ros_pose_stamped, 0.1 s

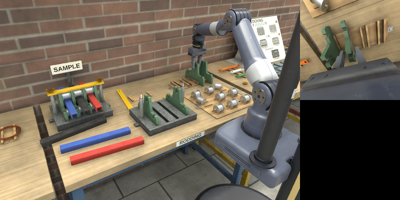R 653 -133 111, 1 0 -100, 1 100 0, 34. Base. Camera -373 806 633, 75 -44 -50, -51 -86 0
pose: {position: {x: 0.6527, y: -0.1325, z: 0.1110}, orientation: {x: 0.003, y: 1.000, z: -0.002, w: 0.003}}
gripper: {position: 0.0340}
base: {forward: 0.0000, left: 0.0000, turn_left: 0.000}

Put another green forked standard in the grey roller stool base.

pose: {position: {x: 0.6527, y: -0.1326, z: 0.1109}, orientation: {x: 0.003, y: 1.000, z: -0.002, w: 0.003}}
gripper: {position: 0.0000}
base: {forward: 0.0000, left: 0.0002, turn_left: 0.000}
